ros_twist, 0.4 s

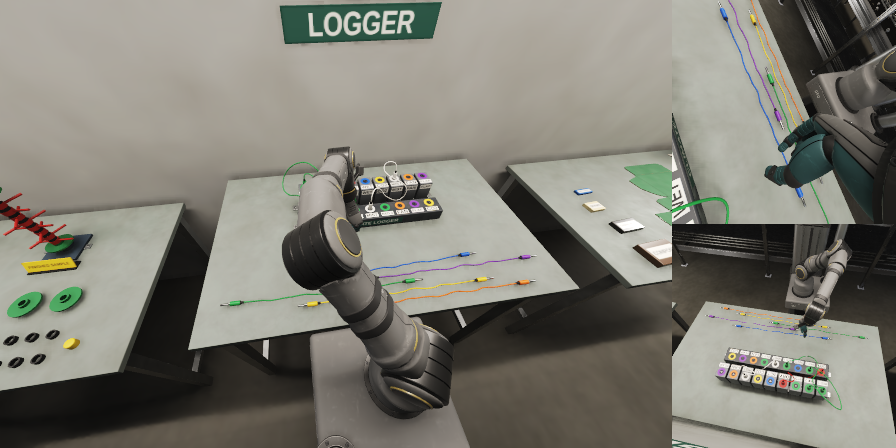R 450 40 1003, 29 15 -94, -87 -37 -33, 14, tips 13 21 105, 13 58 105, 5 36 62. Base. Camera 15 147 1545, 63 -10 -77, -16 -99 0

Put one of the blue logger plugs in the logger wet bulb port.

twist: {linear: {x: -0.069, y: 0.100, z: -0.037}, angular: {x: 0.59, y: 0.32, z: -0.22}}
gripper: {position: 0.014}
thumb: {thumb_x: 0.000, thumb_y: 0.000, thumb_z: 0.000}
index: {index_x: 0.000, index_y: 0.000, index_z: 0.000}
middle: {middle_x: 0.000, middle_y: 0.000, middle_z: 0.000}
cmd_vel: {linear: {x: 0.000, y: 0.000}, angular: {z: 0.000}}
